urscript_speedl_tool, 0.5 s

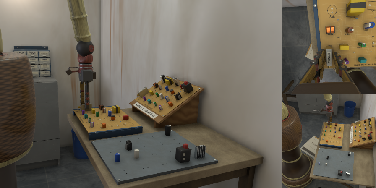R -262 360 1259, 0 100 0, 41 0 -91, 25. Camera 412, 1 23 97, 100 -4 0

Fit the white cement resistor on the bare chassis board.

speedl(in_tool([0.001, 0.010, -0.059, 0.00, 0.00, 0.00]), a=5)
rq_move(207)
